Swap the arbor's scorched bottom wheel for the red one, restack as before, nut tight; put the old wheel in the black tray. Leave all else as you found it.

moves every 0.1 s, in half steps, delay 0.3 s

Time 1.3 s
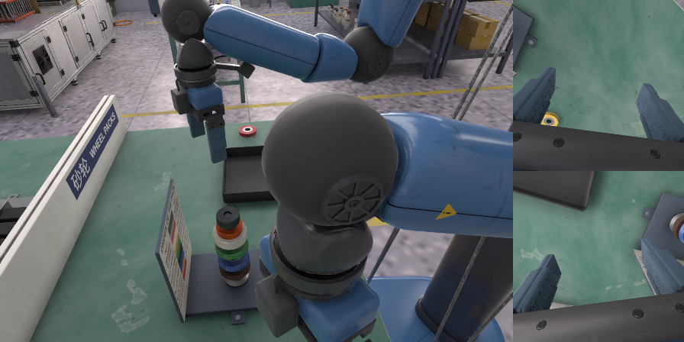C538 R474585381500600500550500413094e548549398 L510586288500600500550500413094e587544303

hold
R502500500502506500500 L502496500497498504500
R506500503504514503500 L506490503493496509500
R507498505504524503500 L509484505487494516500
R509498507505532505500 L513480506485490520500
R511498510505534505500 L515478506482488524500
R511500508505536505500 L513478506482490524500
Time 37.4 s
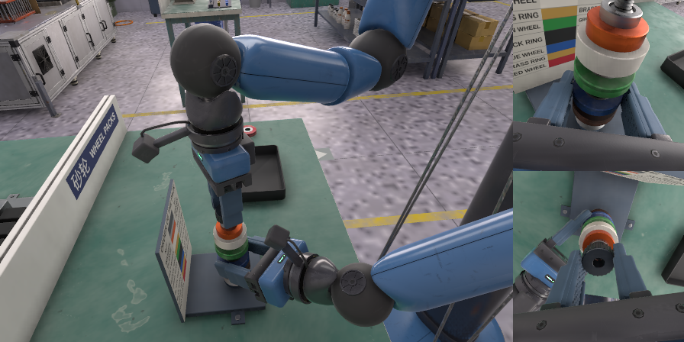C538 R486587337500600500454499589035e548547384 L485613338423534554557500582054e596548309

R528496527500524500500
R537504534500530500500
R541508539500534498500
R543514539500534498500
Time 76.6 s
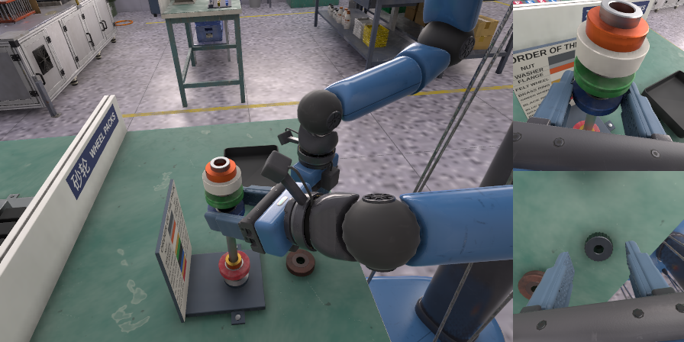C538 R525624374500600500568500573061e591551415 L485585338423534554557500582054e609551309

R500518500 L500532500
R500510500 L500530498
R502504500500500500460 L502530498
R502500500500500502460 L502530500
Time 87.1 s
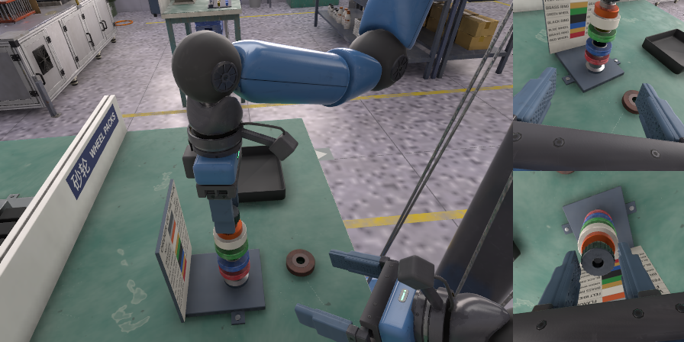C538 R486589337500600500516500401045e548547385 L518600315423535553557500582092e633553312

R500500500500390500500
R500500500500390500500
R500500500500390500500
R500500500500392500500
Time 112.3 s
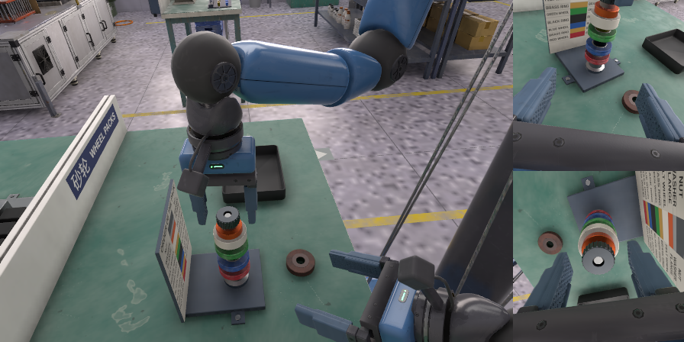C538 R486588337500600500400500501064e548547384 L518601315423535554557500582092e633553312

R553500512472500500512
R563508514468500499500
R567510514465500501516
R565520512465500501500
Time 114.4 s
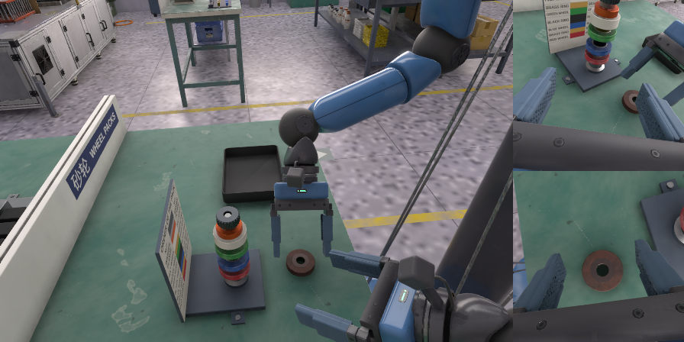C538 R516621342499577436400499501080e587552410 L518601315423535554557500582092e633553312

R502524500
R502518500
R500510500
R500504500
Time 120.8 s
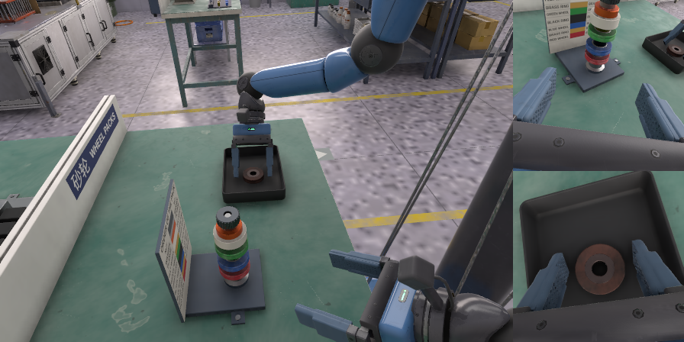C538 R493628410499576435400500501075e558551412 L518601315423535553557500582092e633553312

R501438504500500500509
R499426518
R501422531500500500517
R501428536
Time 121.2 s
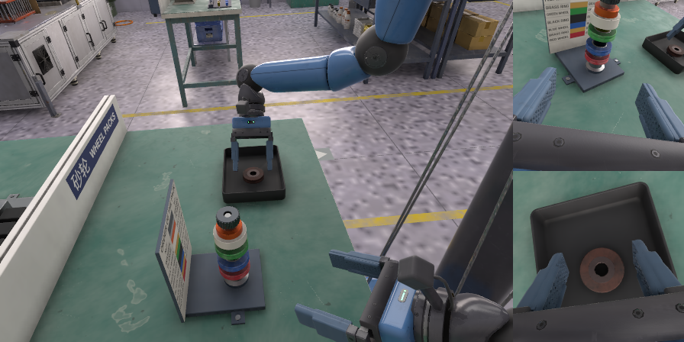C538 R493620410499577436400499501075e561552411 L518601315423535554557500582092e633553312

R501440536500500500519
R500458528
R502476516
R501488508
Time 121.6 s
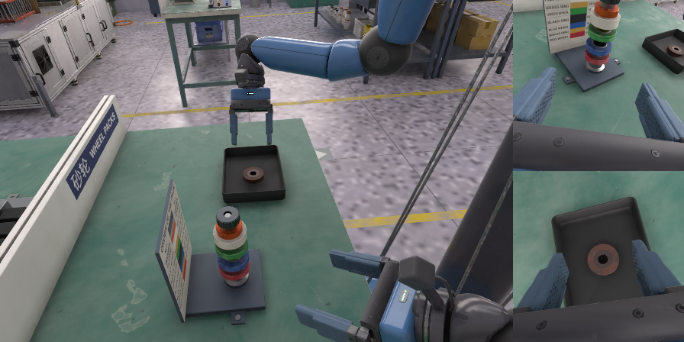C538 R493604417498577436400499501075e561552412 L518600315423535554557500582092e633553312

R500496502
hold
hold
hold
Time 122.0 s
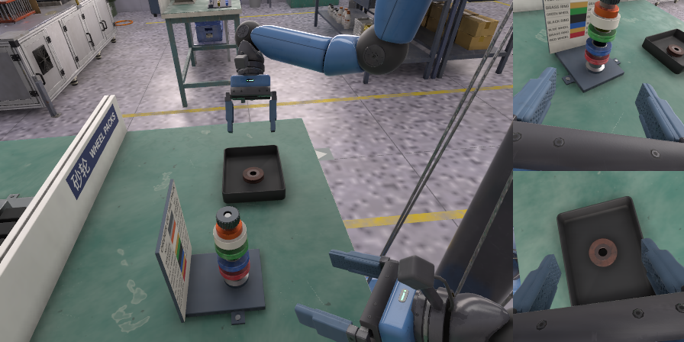C538 R493601420499577436400499501094e560552413 L518601315423535553557500582092e633553312

hold
hold
hold
hold
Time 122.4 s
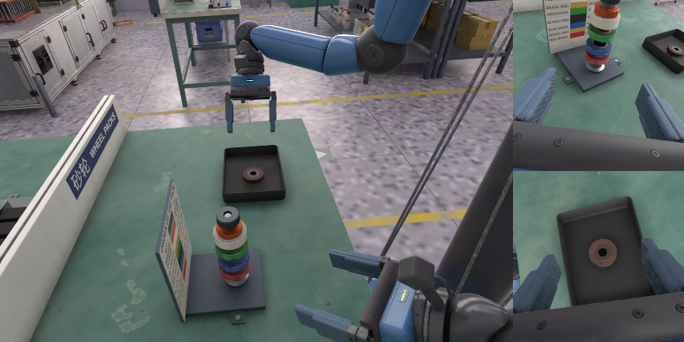C538 R493601420499577436400499501094e560552413 L518601315423535553557500582092e633553312

hold
hold
hold
hold
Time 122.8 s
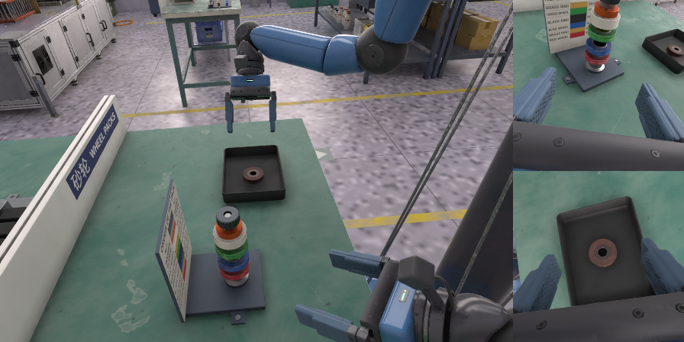C538 R493601420499577436400499501094e560552413 L518601315423535553557500582092e633553312

done
